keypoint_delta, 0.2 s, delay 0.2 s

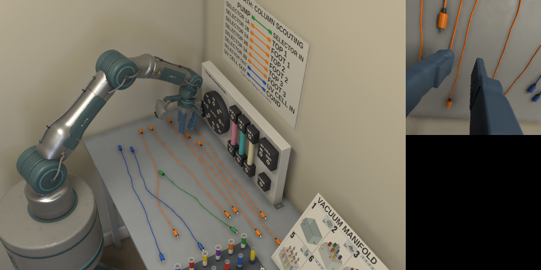R -84 1375 1494, -14 99 -8, -86 -16 -48, 30. Base. Camera 1451, 0 69 73, 100 0 0

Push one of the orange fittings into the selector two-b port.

R539523472521498510520507510 B500500500
